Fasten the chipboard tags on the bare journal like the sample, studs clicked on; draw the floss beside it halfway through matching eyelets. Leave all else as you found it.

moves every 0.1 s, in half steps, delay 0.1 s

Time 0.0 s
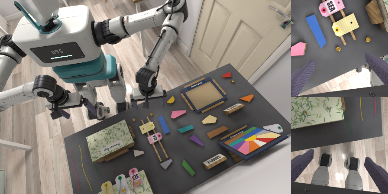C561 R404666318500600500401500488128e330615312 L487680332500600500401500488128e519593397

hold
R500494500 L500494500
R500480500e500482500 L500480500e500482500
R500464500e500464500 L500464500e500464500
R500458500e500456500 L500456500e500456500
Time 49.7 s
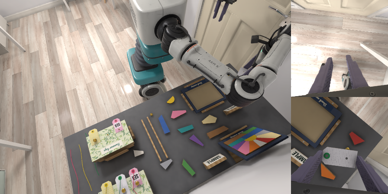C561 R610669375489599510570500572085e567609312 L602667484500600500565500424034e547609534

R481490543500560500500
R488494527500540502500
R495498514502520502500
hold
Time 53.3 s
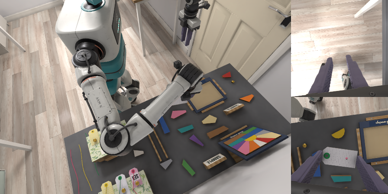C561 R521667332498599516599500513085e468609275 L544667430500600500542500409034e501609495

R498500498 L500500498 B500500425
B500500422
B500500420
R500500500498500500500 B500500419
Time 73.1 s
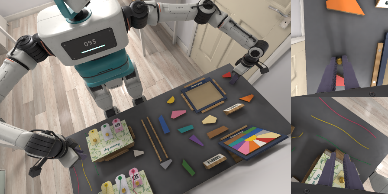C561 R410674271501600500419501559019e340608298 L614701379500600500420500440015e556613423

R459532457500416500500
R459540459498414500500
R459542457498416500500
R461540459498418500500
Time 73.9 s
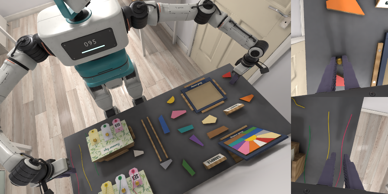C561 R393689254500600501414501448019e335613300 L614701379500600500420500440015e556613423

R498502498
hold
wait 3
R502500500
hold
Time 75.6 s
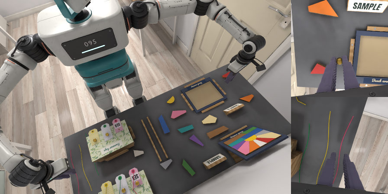C561 R393690253500600500416500446019e335613300 L595686371501600500420501440015e555607434

L385488450
L385490448
L385492448
L385492448
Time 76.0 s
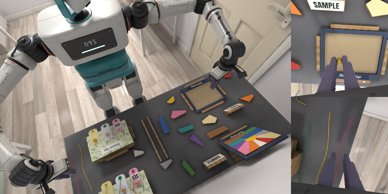C561 R393690253500600500416500446019e335613300 L570683359501600500420501440015e555608432

L385490448e509506454
L387490450e508504444
L387490448
L387490448
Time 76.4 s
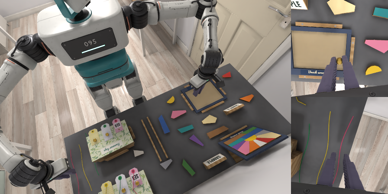C561 R393689253500600500416500446019e335613300 L548681349501600501420501440015e556609423

L387490448
L387490450
L387490450
L387490448e477508398
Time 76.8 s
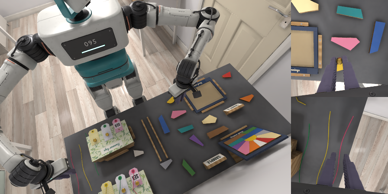C561 R393690253500600500416500446019e335613300 L520678337501600501420501440015e555614399

L387490448e467506396
L387490448e455506393
L387488450e447504396
L387488450e437502400
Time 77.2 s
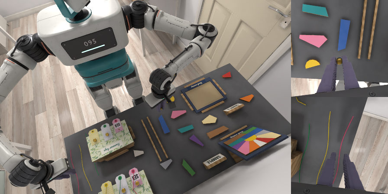C561 R393690253500600500416500446019e335613300 L495676325501600501420501440015e545615375

L387490450e430500407
L387490448
L389490451
L397490455
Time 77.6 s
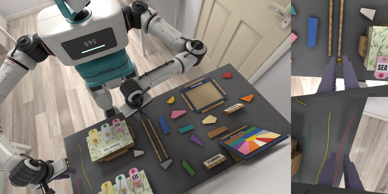C561 R393690253500600500416500446019e335613300 L470674314501600501420501440015e528614354

L422492465
L451496477
L477498488
hold
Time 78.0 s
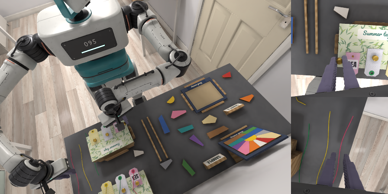C561 R393690253500600500416500446019e335613300 L455672307501600501420501440015e517614347

hold
hold
L492506495
L483510491
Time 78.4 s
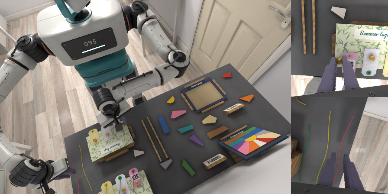C561 R393690253500600500416500446019e335613301 L455672307500600500420500440015e516614347

L473516486
L471520482
L479520487498500502500
L490518495
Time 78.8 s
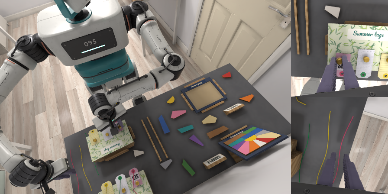C561 R393690253500600500416500446019e335613301 L449676303500600501420501440015e511616344

L498516500
L500514500
L500510500
L502508500
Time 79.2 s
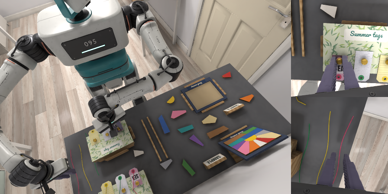C561 R393690253500600500416500446019e335613301 L448679303499600500420500440015e511617345

hold
hold
L502504500500500498510
L502504500500500498508
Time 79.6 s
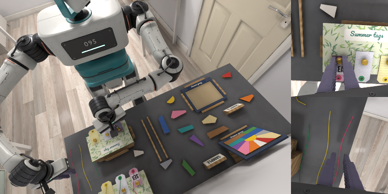C561 R393690253500600500416500446019e335613301 L448680303499600500420499440015e511618345

hold
hold
hold
hold
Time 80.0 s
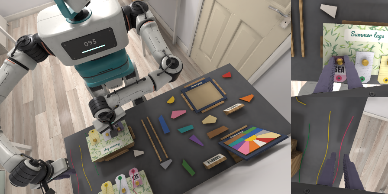C561 R393690253500600500416500446019e335613301 L448680303500600500420500440023e511618345

L500500500
L500492500
L500484500
L500478498e502482498
L500480498
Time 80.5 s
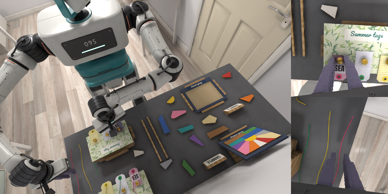C561 R393690253500600500416500446019e335613301 L448677303500600500420500440023e511616344

L500488500
hold
hold
L500500500500500500477
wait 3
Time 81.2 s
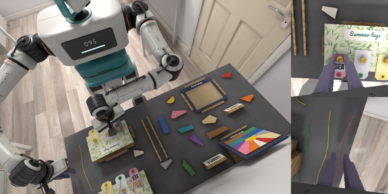C561 R393690253500600500416500446019e335613301 L448676303500600500420500440023e511615344

hold
hold
hold
L500504498
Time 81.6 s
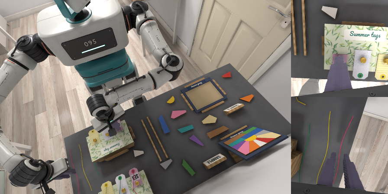C561 R393690253500600500416500446019e335613301 L448676303500600500420500440000e511615344

L500508498
L500512500
L500514502
L500520502
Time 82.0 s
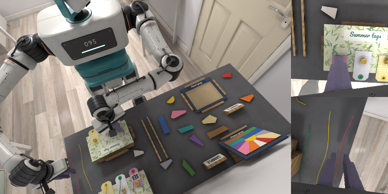C561 R393689253500600500416500446019e335613301 L449677303500600499420500440000e511616344

L500526502
L500532502
L500536502
L500538502
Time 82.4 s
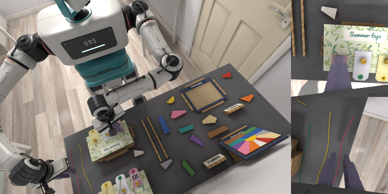C561 R393689254500600499416500446019e335613301 L449677303500600499420499440000e511616344

hold
hold
R500512496502500500495 L500528502
R500524496500500500492 L500516502504500500527
R500536498500500500500 L504496504
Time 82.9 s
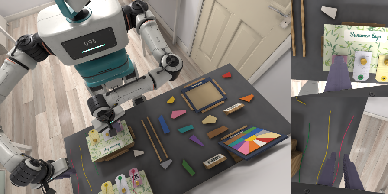C561 R393691253500600500416500446019e335613300 L449677303500600499420500440000e511616344

R500538500 L513476511500500500540
R502534500 L540468525498500502540
R502528500 L569480543500500500540
R502520500 L593496554502500500540e587496554
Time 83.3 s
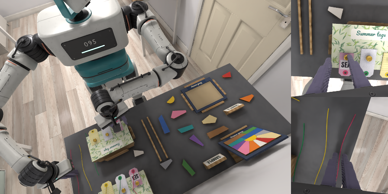C561 R393699253501600500416500446011e336617300 L457673308500600499420500440059e520615349

R500512500500500500489 L604506563502500500540e597500573
R500504500 L608512567500500500540e593506584
L608514565502500500528e584504592
L604514563
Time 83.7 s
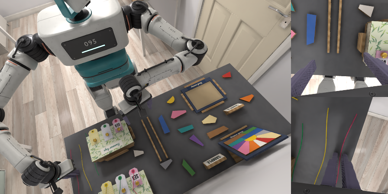C561 R393701253500600500416500446000e336617300 L480674323499600499420499440127e540615368

L598514559
L575512547
L548508529500500498500
L523504514
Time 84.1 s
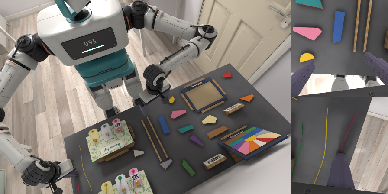C561 R393701253500600500416500446000e336617300 L496677332499600500420499440127e550615383

hold
hold
hold
hold
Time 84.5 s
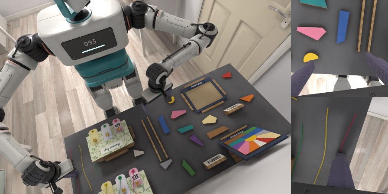C561 R393701253500600500416500446000e336617300 L497677333500600500420500440127e551615386

R500498502
R500492504
R496476506
R493460512
R488450525
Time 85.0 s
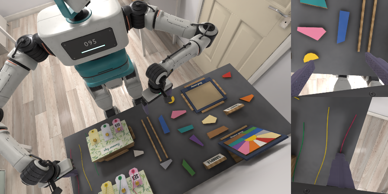C561 R393697254501600500416500446000e334615301 L498677333500600500420500440127e551615386

R484448535
R479450545
R476454553
R476458553e458474525
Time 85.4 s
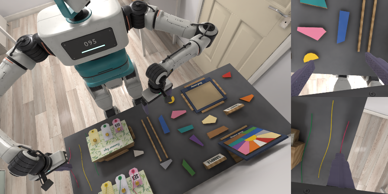C561 R389686263501600499416500446000e325611306 L497677333500600500420500440127e551615386

R479460549e464476524
R483464539
R486472529
R493480520
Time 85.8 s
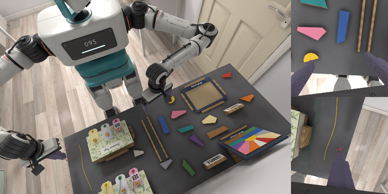C561 R385678272501600499416500446000e319607310 L497677333500600500420500440127e551615386

R495484512
R498486504
R500488500
R500490500
